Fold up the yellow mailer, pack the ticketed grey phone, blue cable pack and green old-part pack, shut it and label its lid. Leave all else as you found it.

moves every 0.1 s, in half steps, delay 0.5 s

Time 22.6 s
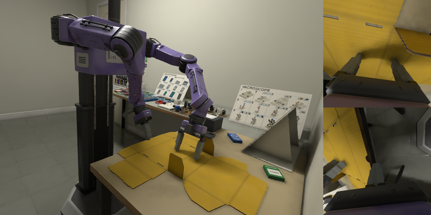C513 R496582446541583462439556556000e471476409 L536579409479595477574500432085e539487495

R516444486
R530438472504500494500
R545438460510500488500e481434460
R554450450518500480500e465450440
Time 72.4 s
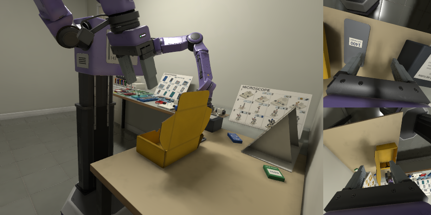C513 R491506363528591531426500567070e405423377 L564569472500600500565500576083e550453528

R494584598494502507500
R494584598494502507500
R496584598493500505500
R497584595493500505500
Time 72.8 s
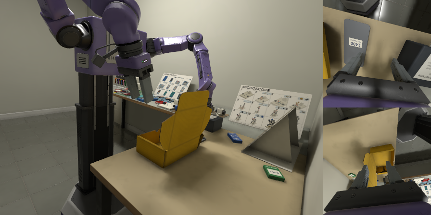C513 R490520379524593527426500567050e409420380 L564569472500600500565500576083e550453528

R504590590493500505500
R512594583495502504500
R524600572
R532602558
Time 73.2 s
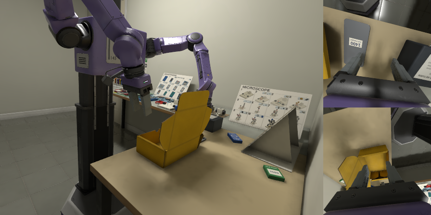C513 R489534396521595523427499568050e421419384 L564569472500600500565500576083e550453528

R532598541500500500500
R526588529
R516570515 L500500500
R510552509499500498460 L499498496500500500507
